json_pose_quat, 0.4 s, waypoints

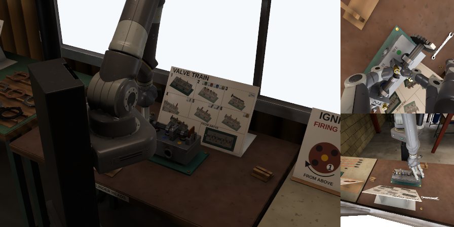R 319 350 156, 7 16 -98, 41 90 18, 15, tips 0 -21 158, 30 121 160, 0 18 160, -30 122 159. Base. Camera -316 -1042 1078, 41 76 -51, 88 -47 0
{"arm": {"position": [0.319, 0.350, 0.156], "rotation": [0.017, 0.212, 0.973, 0.087], "gripper": 0.015, "thumb": [0.000, -0.021, 0.158], "index": [0.030, 0.121, 0.160], "middle": [0.000, 0.018, 0.160], "ring": [-0.030, 0.122, 0.159]}, "base": [0.000, 0.000, 0.000]}

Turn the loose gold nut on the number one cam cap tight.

{"arm": {"rotation": [0.017, 0.216, 0.972, 0.085], "gripper": 0.006, "thumb": [0.000, -0.016, 0.158], "index": [0.030, 0.125, 0.157], "middle": [0.000, 0.013, 0.160], "ring": [-0.030, 0.124, 0.157]}}
